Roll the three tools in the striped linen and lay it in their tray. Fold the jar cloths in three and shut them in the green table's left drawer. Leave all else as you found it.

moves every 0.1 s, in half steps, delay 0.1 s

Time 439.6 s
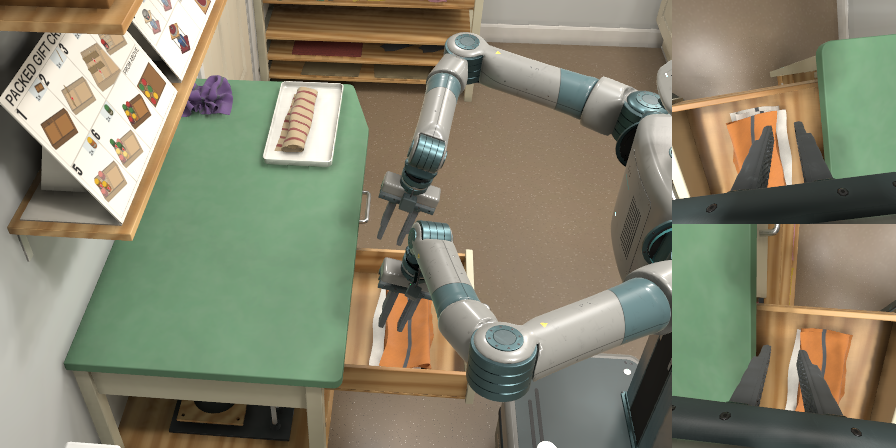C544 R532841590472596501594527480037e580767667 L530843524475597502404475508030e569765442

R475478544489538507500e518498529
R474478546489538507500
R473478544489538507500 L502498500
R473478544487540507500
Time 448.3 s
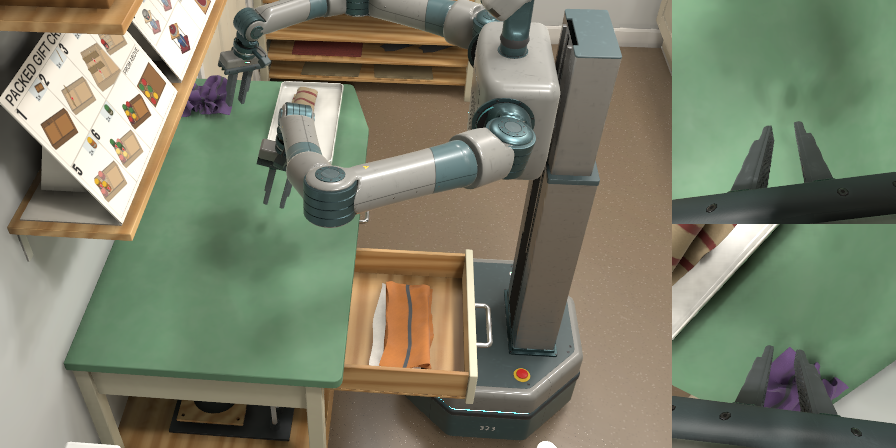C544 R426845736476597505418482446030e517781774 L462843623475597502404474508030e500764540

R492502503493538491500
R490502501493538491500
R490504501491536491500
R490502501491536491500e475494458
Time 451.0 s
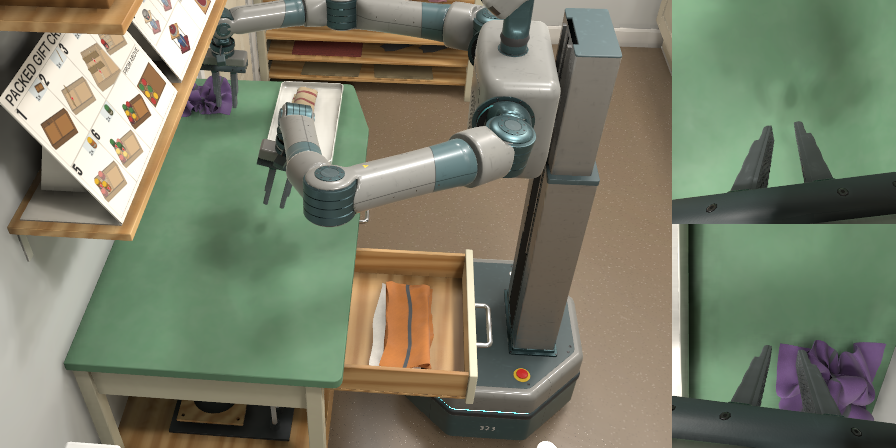C544 R420849737496600500400496509035e507782755 L462843623475597502404474508030e500764540

R494518504500500494500
R490514505
R486510503500500498500
R484506503
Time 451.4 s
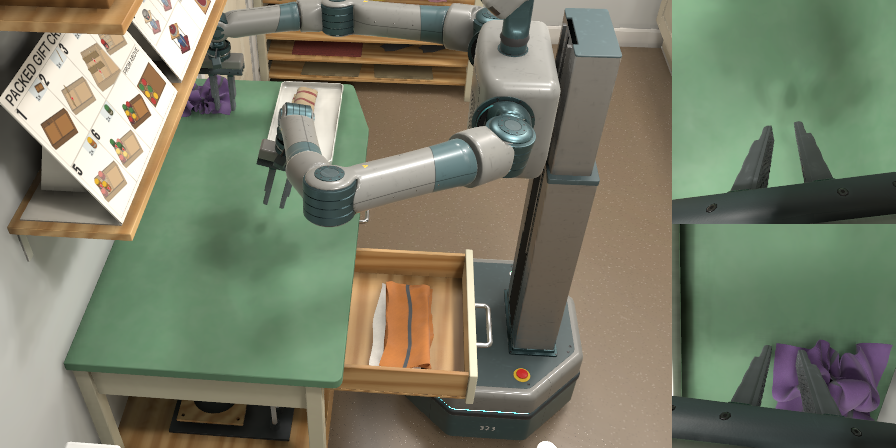C544 R418852738500600500400500509035e504783749 L462843623475597502404475508030e500764541

R488506499
R494506500
hold
hold
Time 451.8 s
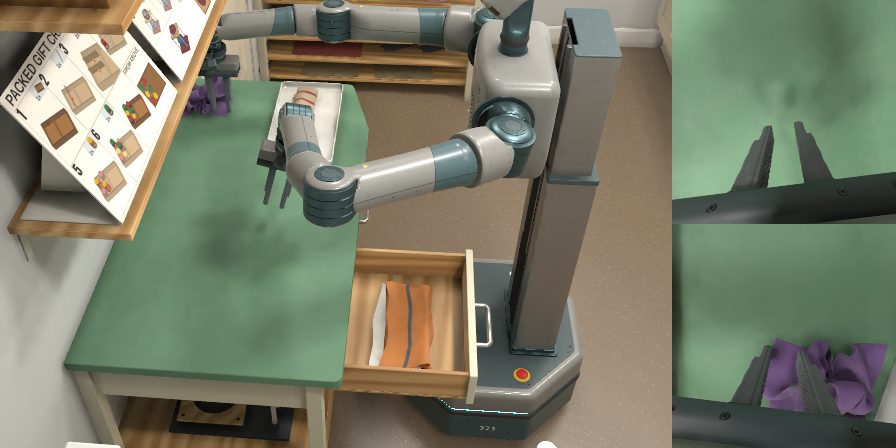C544 R416853738500600499400500509035e501783741 L462843623475597502404474508030e500764541

hold
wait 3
R508498499
hold
hold
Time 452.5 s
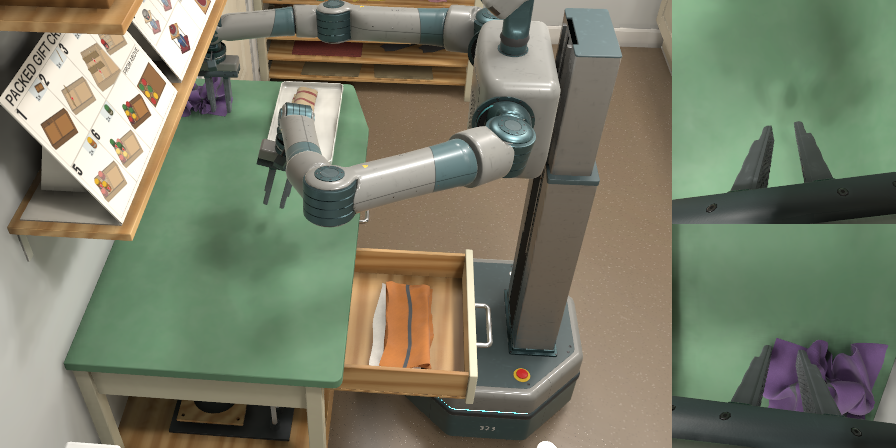C544 R415854738500600500400500509035e501783741 L462843623475597502404475508030e500764540

hold
R504496496500504500493
R502496496500510500500
R500494494500520500500
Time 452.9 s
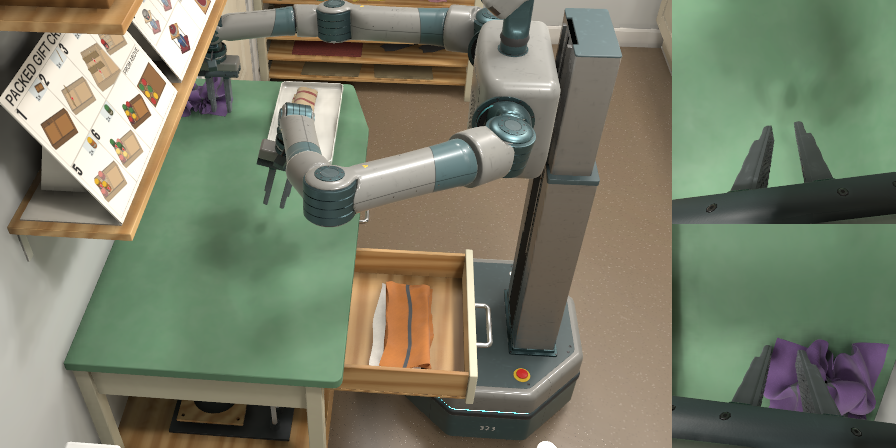C544 R416854738500600500400500509028e502783741 L462843623475597502404475508030e500764540

R500496494500526500500
R500498494500524500500
R502500494500518500500
hold
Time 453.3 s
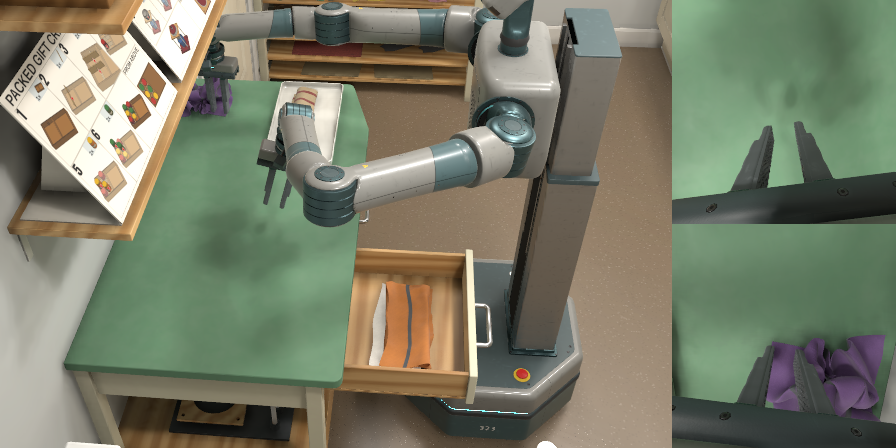C544 R414854737500600500403500523028e500782736 L462843623475597502404474508030e500764540

hold
hold
hold
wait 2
R510496501
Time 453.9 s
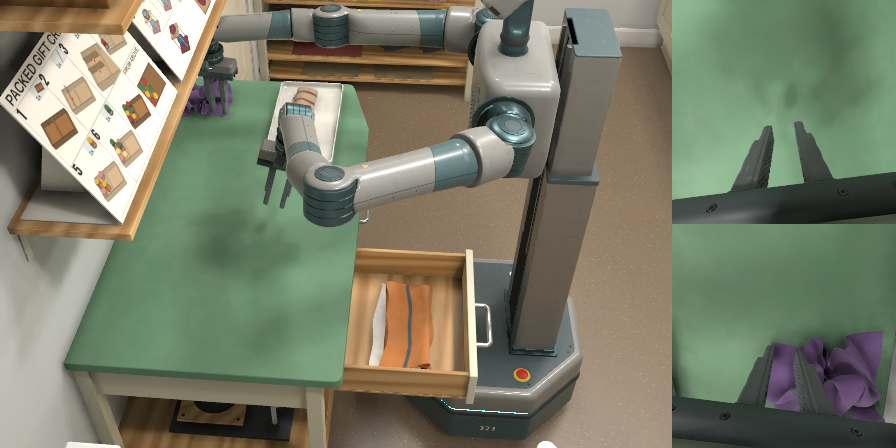C544 R414854737500600500404500527028e499782734 L462843623475597502404474508030e500764540

hold
R510498501
hold
R508498497
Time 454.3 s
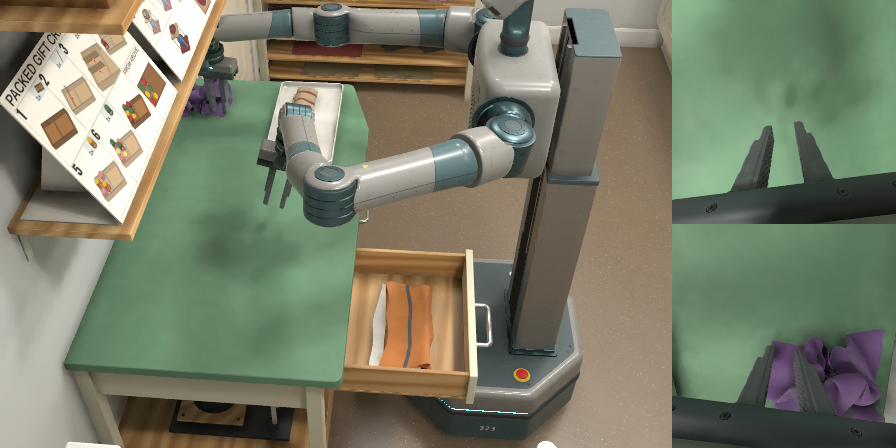C544 R414854737500600500404500527028e500782735 L462843623475597502404474508030e500764540

hold
R508498497
R508502499
R508504499
R508506499
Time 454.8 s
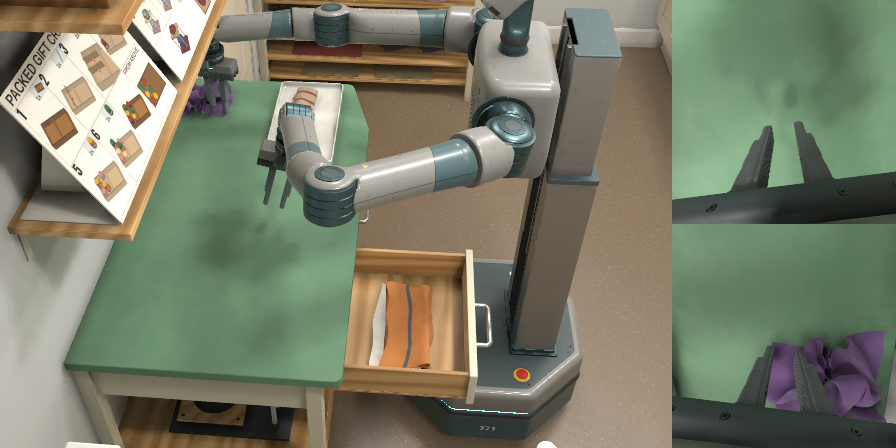C544 R414854737500600500404500527028e500782736 L462843623475597502404474508030e500764540

R508506499
R508506499
R508506499
hold
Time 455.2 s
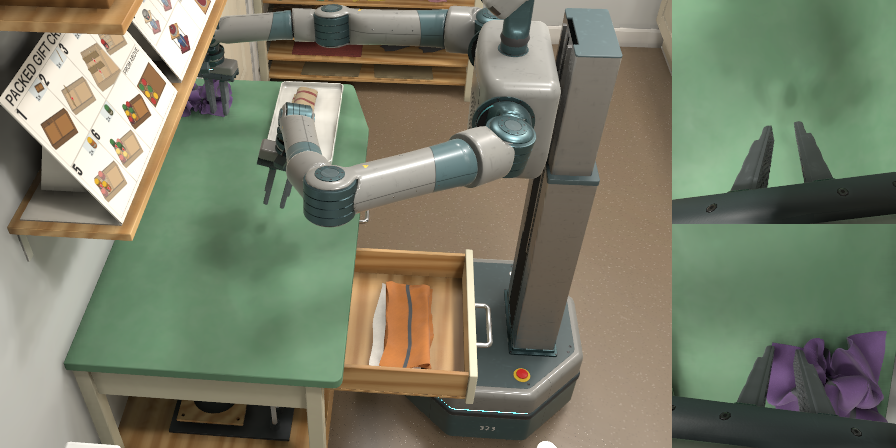C544 R414855737500600500404500527028e500783735 L462843623475597502404474508030e500764540

hold
R508506499500502500497
hold
hold
R508506499500500500497
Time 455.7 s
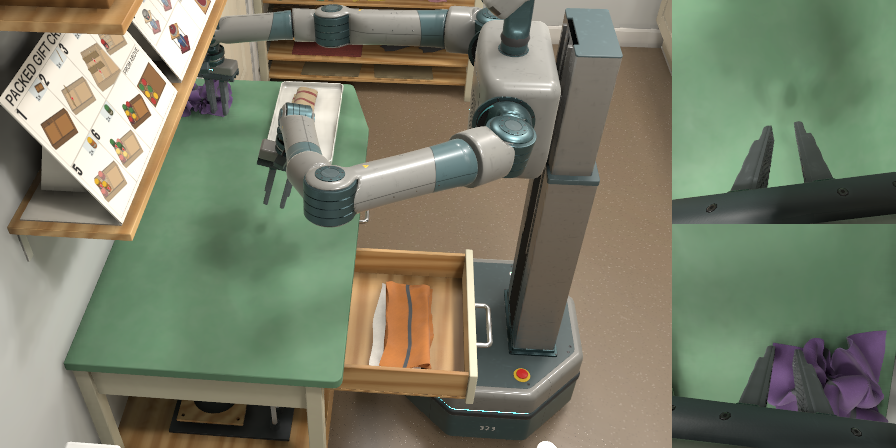C544 R414855737500600500404500527026e500783735 L462843623475597502404474508030e500764541

hold
R508506499500500500497
hold
R506504500500500500497
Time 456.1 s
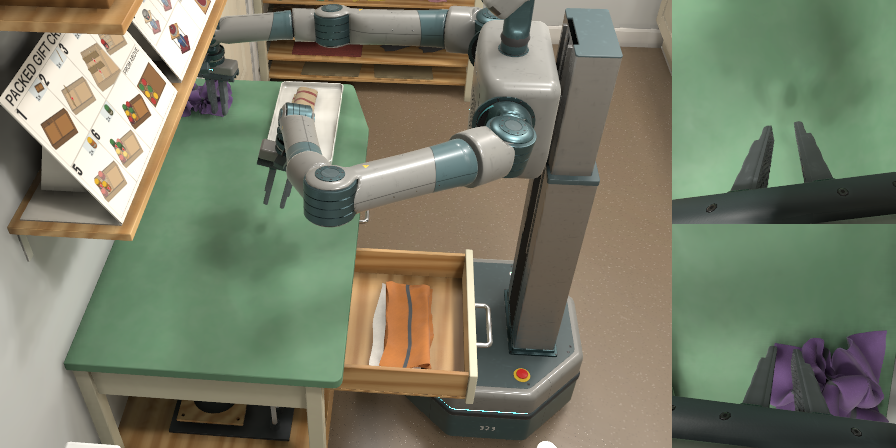C544 R414855737500600500404500527021e500783736 L462843623475597502404474508030e500764541

hold
R506506500500500500497
hold
R508506499500498500497
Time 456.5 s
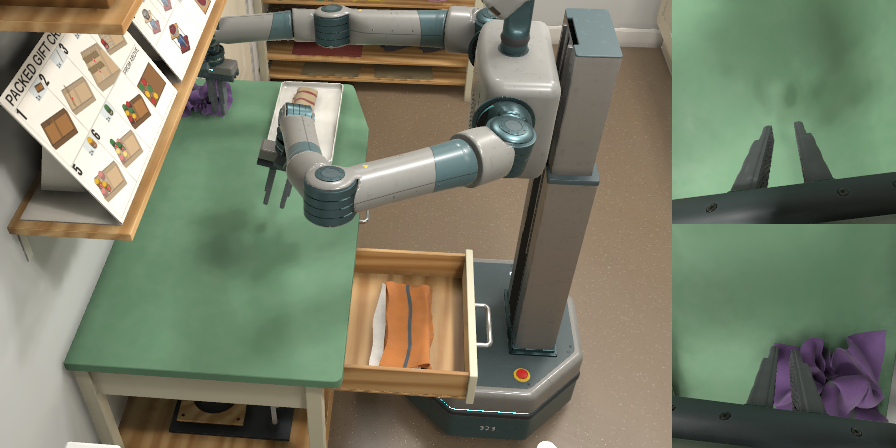C544 R414855737500600500404500527016e500783735 L462843623475597502404474508030e500764541

R508504499
R508504499500500500497
R508506499
R508506499500500500497
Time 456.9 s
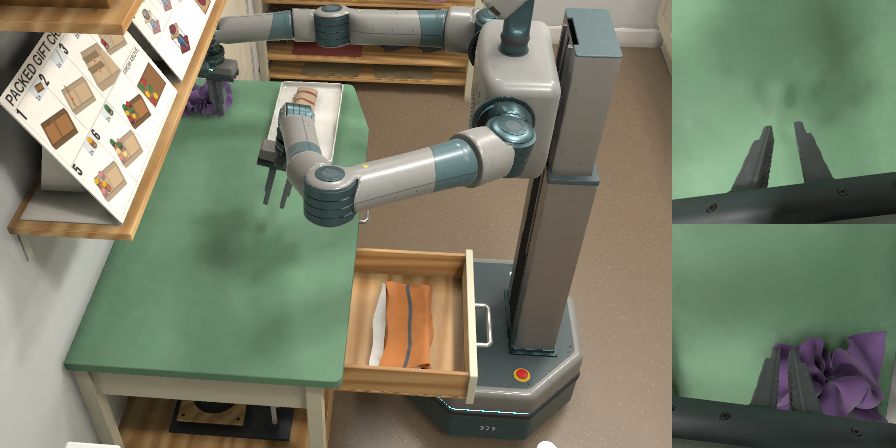C544 R414855737500600500404500527012e500783736 L462843623475597502404474508030e500764541

hold
R506506502500500500497
hold
hold
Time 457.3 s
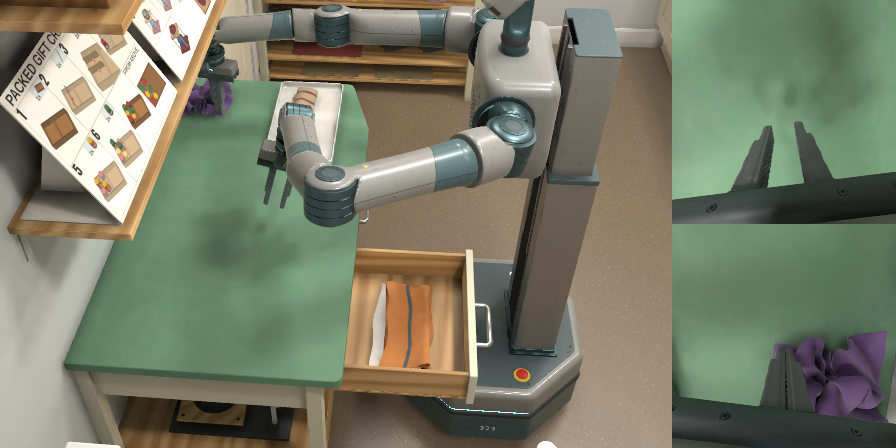C544 R414855737500600500404500527000e500783736 L462843623475597502404474508030e500764541

hold
R506504502
hold
R506506502
hold
hold
hold
R506504502
hold
R506506502
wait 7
R506504502
hold
R506506502
hold
hold
hold
hold
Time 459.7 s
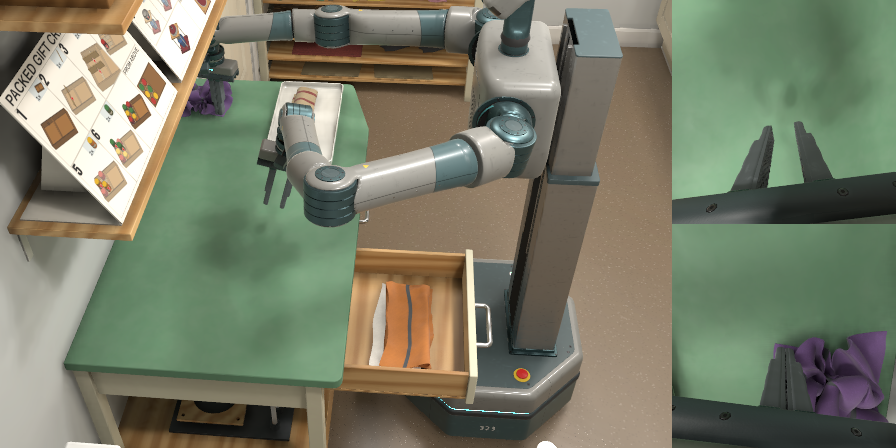C544 R414855737500600500404500527000e500783735 L462843623475597502404474508030e500764541

hold
hold
hold
R506504502
hold
R506506502
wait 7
R506504502
hold
R506506502
hold
hold
hold
hold
hold
hold
R510504499
R514504499
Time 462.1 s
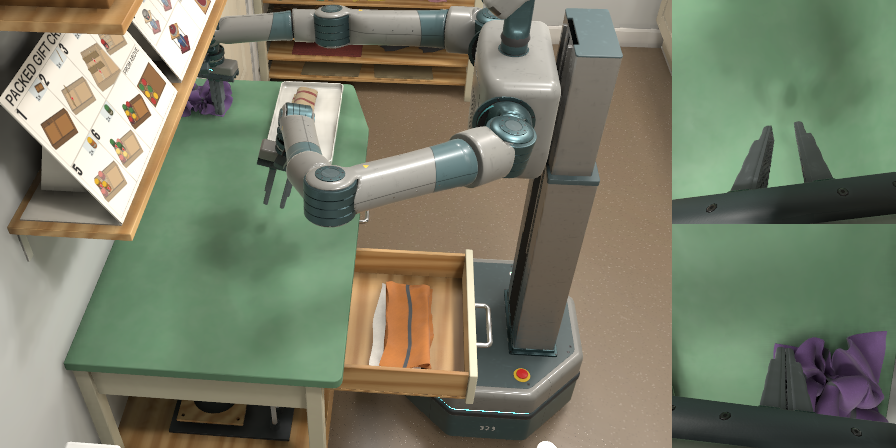C544 R414855737500600500404500527000e500783735 L462843623475597502404474508030e500764541

R522504496
R532506493
R540504493
R544504492
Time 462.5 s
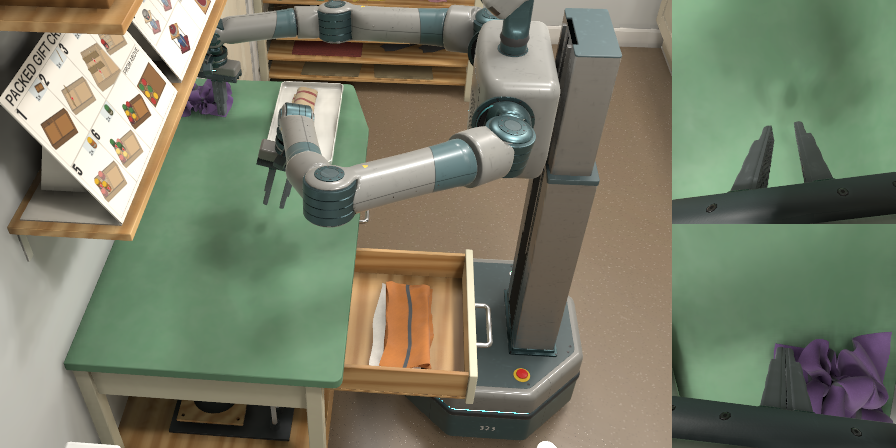C544 R417855736499600501404499527000e502784744 L462843623475597502404475508030e500764540

R543504490
R541506491
R539506491
R541506491
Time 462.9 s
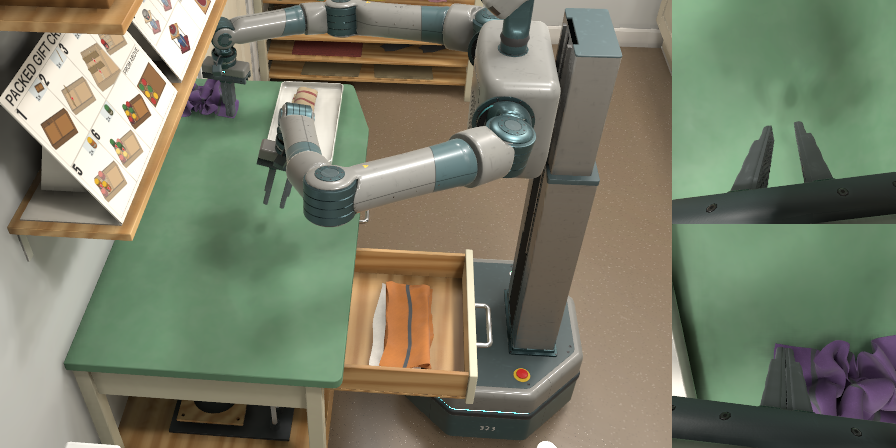C544 R423855735499600501404499527000e507786754 L462843623475597502404474508030e500764540

R537506491
R532506493
R522506496
hold
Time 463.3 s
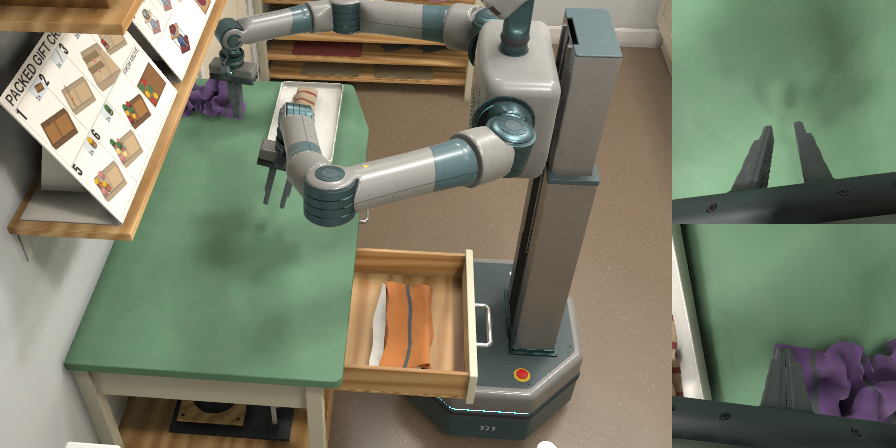C544 R428855733499600500404499527000e510788761 L462843623475597502404474508030e500764540

hold
hold
R502494500500500498540
R502490502500500498540
R494490504500500498540
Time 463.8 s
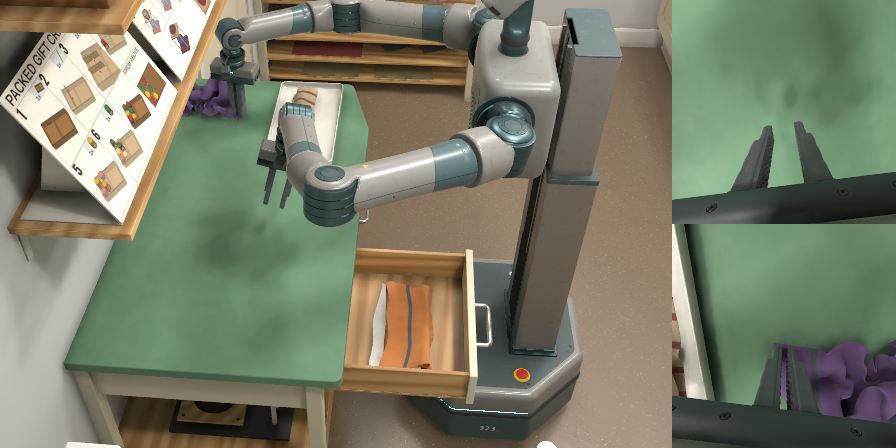C544 R429855733499600500404499527023e510788761 L462843623475597502404475508030e500764541

R488494505500500498510
R484498505
R484502505
R490502503
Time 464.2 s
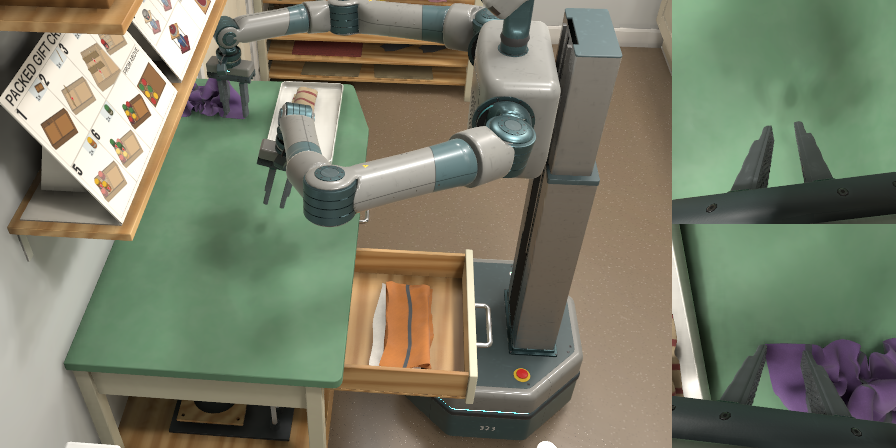C544 R426854734501600500404501527048e508787758 L462843623475597502404474508030e500764541

R496500500
hold
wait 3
R500498500
R498498500
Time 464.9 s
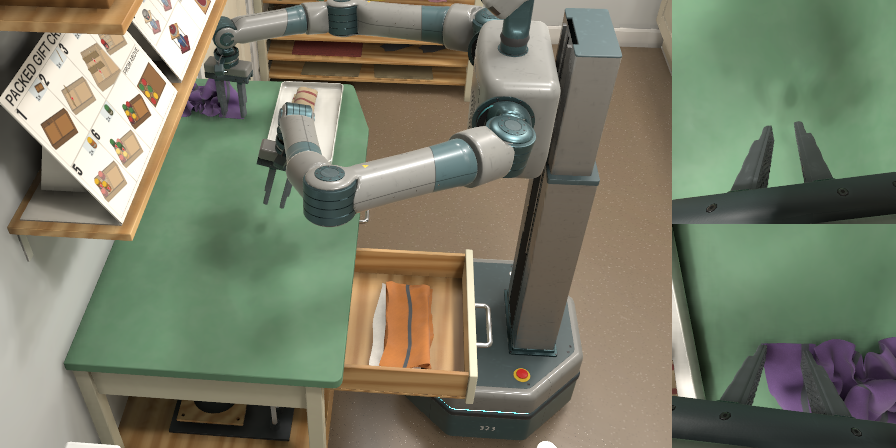C544 R425854734501600500404501527048e508787756 L462843623475597502404474508030e500764540

hold
hold
R502498500
hold
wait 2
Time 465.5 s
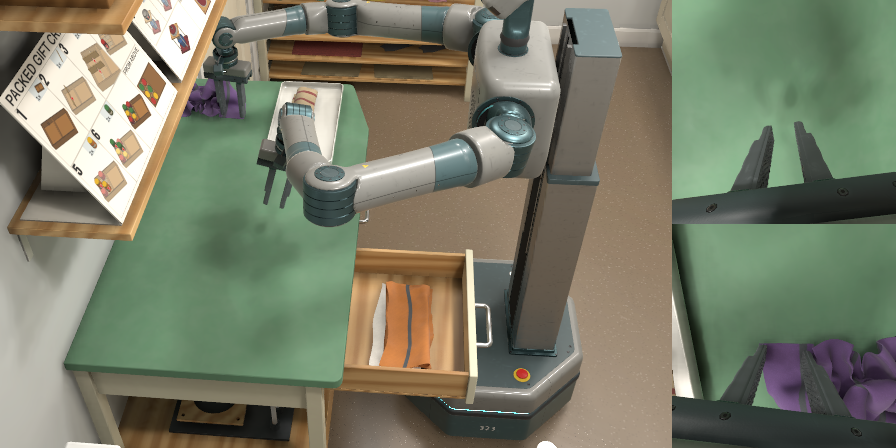C544 R424854734501600500404501527048e507787755 L462843623475597502404475508030e500764540

R502502500
R504504500
R504506500
R504508500
hold
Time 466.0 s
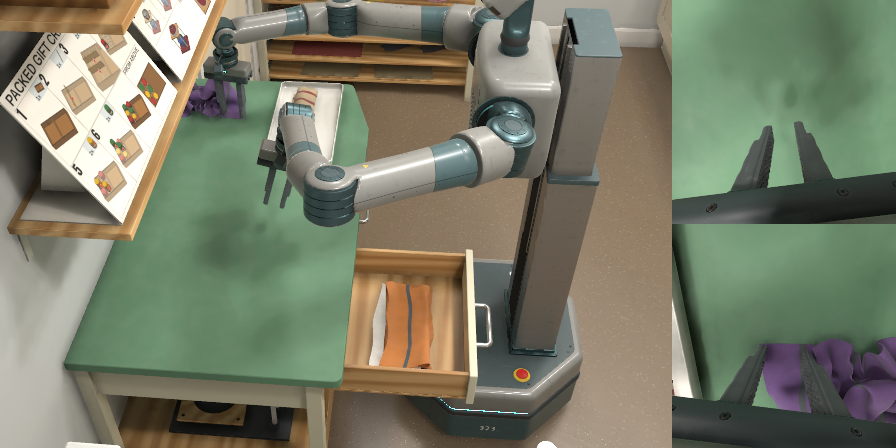C544 R424855734500600500404500527048e507787755 L462843623475597502404474508030e500764541

hold
hold
R504506500500500500497
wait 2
R504506500500500500497
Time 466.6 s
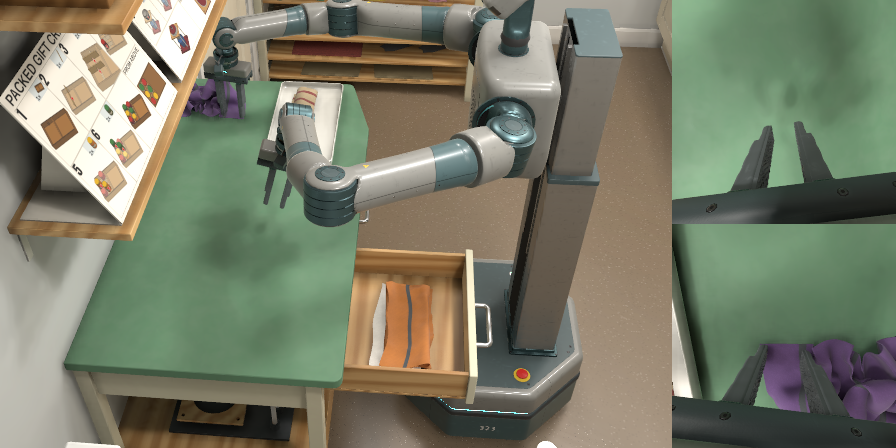C544 R424855734500600500404500527046e507787755 L462843623475597502404474508030e500764541

hold
R502504500500500500497
hold
R502506500500500500497
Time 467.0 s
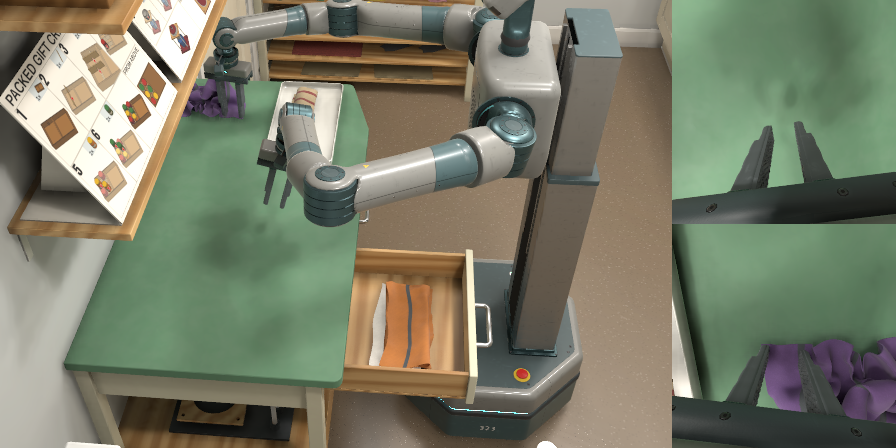C544 R424855734500600500404500527041e507787755 L462843623475597502404474508030e500764541

hold
R504504500500500500497
hold
R504506500500500500497
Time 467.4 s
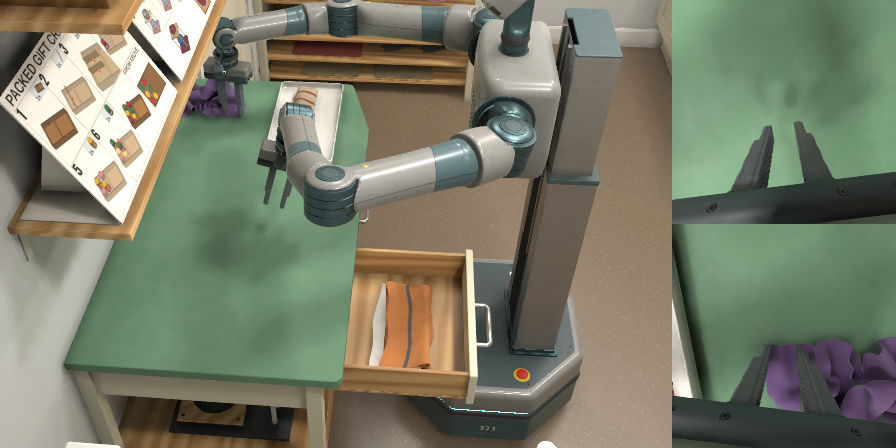C544 R424855734500600500404500527036e507787755 L462843623475597502404474508030e500764541

hold
R504504500500500500497
hold
R502506500500500500497
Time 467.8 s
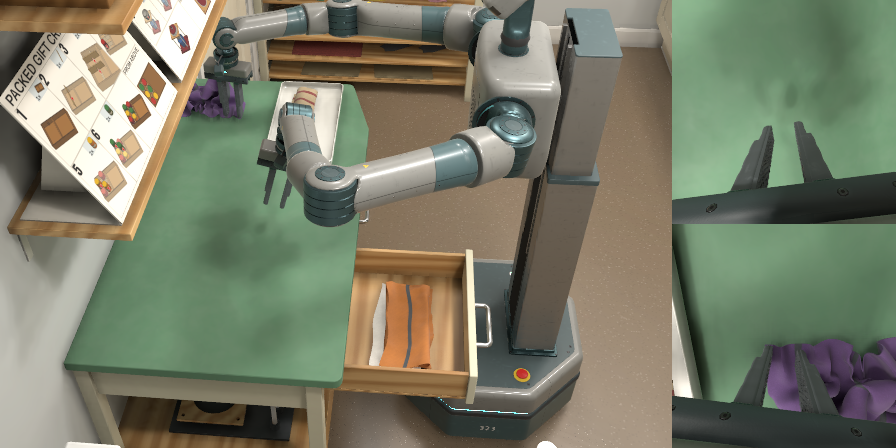C544 R424855734500600500404500527032e507787755 L462843623475597502404474508030e500764541

hold
R502504502500500500497
hold
R502506502500500500497
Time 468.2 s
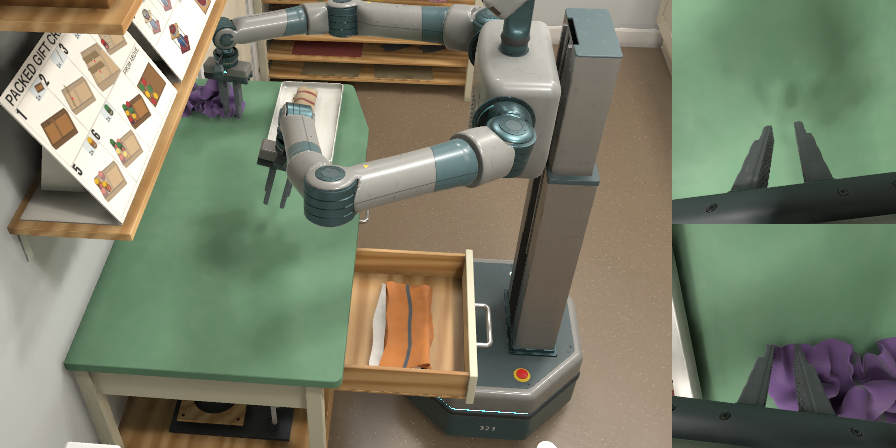C544 R424855734500600500404500527027e507787755 L462843623475597502404474508030e500764541

hold
R504504500500500500497
hold
R504506500500500500497
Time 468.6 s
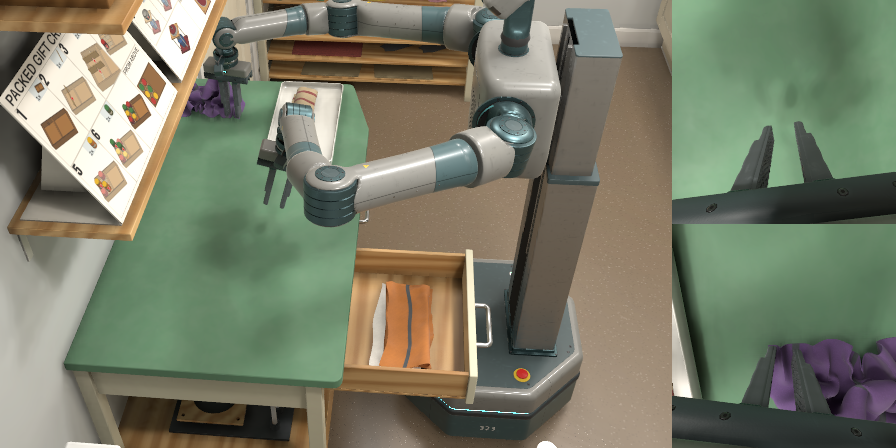C544 R424855734500600500404500527022e507787755 L462843623475597502404474508030e500764541

hold
R504506502500500500497
hold
R502504502500500498497
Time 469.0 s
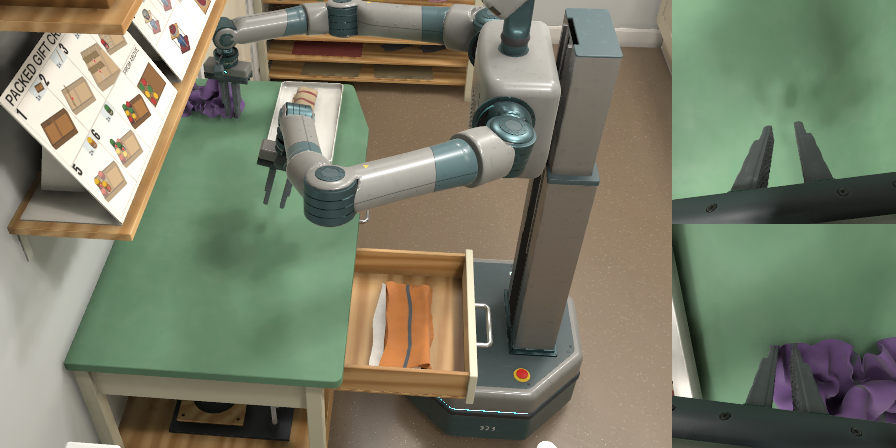C544 R424855734500600500404500527018e507787756 L462843623475597502404474508030e500764541

hold
R502506502500500500497
hold
R504506500500500500497
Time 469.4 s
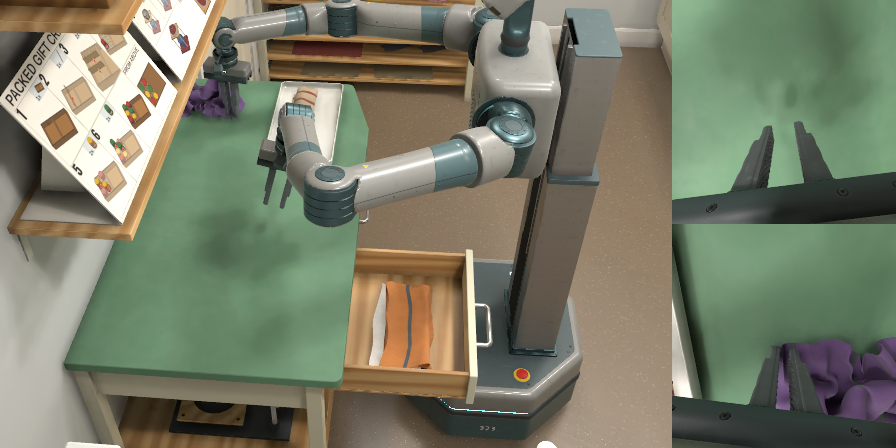C544 R424855734500600500404500527013e507787755 L462843623475597502404474508030e500764541

hold
R504504500500500500497
hold
R504506502500500500497
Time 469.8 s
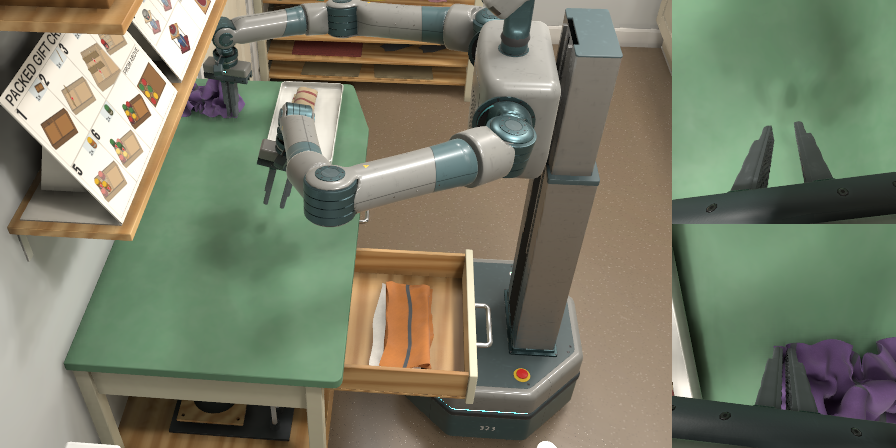C544 R424855734500600500404500527006e507787755 L462843623475597502404474508030e500764541

hold
hold
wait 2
R504506500502500500508
hold
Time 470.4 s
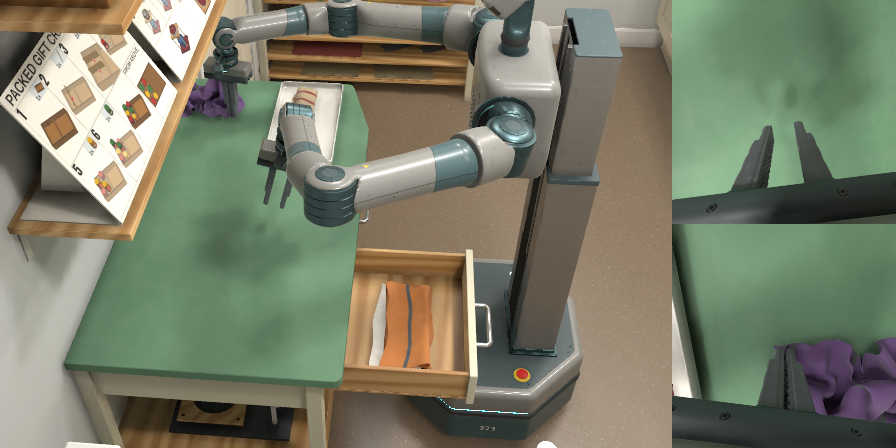C544 R424855734500600499404500527003e507787755 L462843623475597502404474508030e500764541

hold
hold
hold
R504504502
hold
R504506502
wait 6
R504496496500500500506 L502496500500498502496
R503486488500500502500 L502492498
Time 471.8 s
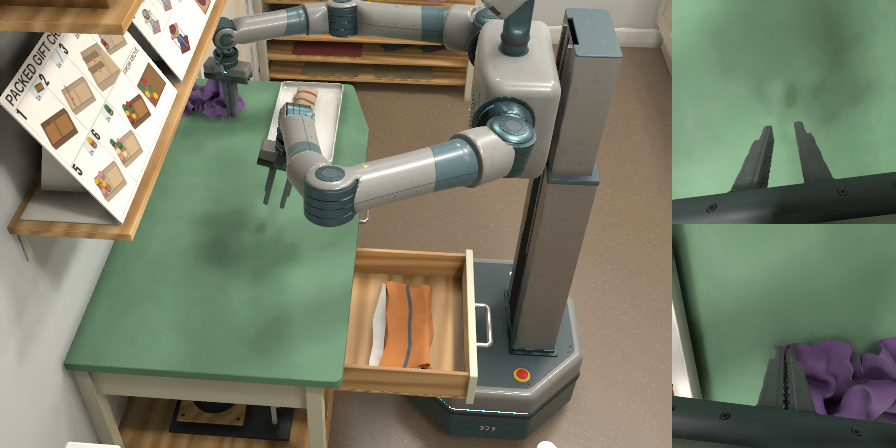C544 R424855734500600500404500527003e507787755 L462843623475597502404474508030e500764541

R502472476501498508500 L502486494502496504500
R501460464501496512500 L503480490504492506500
R502460446503488518500 L507478485511488507500
R500466428506482522500 L507476481517486507500
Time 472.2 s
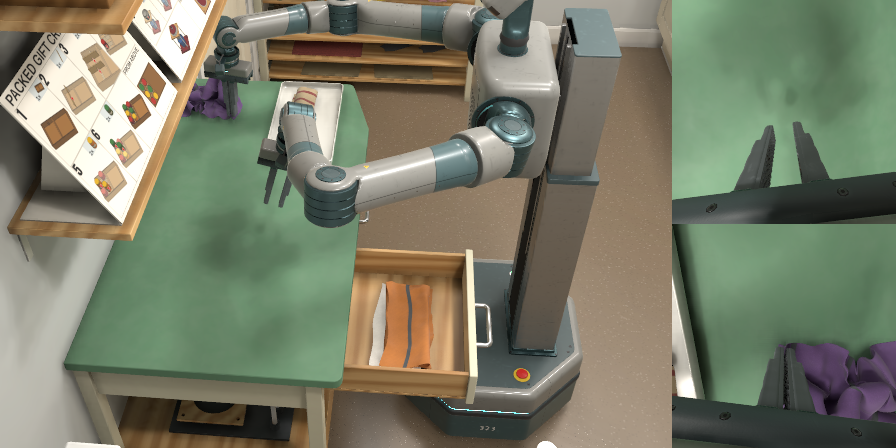C544 R424851731496600501404496526003e508786758 L462841622472596503404472505026e501763539

R497474416508476523500 L506478477523486506500
R497476412508474525500e498498494 L506478475525484506500
R497476412508472525500e495496490 L506478477525484506500
R497476414508472527500e493494489 L506476477525484506500
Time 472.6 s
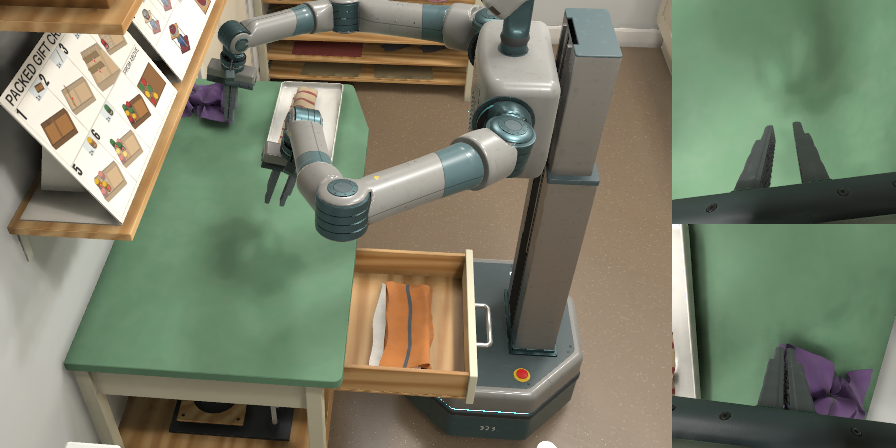C544 R423846717481598504403481513003e509786758 L463837618468594511405469493026e507764529

R497476414508470525500 L506476477524484504500
R499474412510470525500 L506476477524486504500
R501470412510470523500 L504476478522486504500
R505466415512470521500 L506476477522488504500
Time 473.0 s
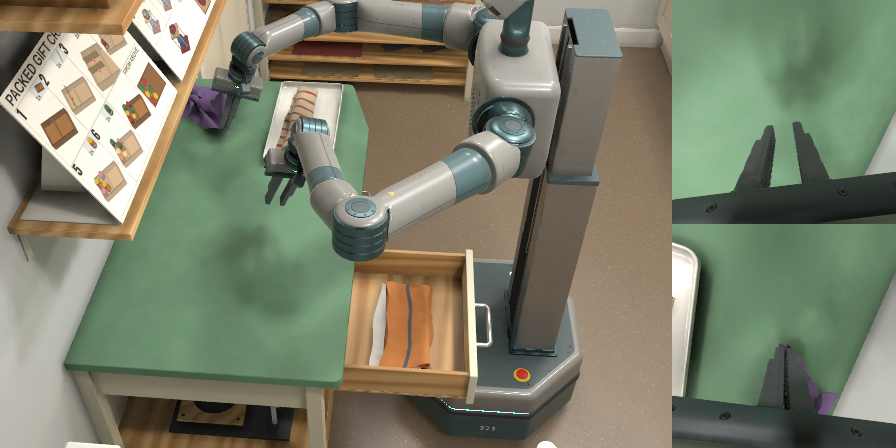C544 R422842701465593505407465493003e507784757 L463833614463590522408468479026e516767519

R507462419514470519500 L504474480524490504500
R511460419517468517500e483476461 L504474480524492504500
R514456423519468514500e483470459 L506474479524496504500
R516454424521468512500e482466455 L507474481522496502500
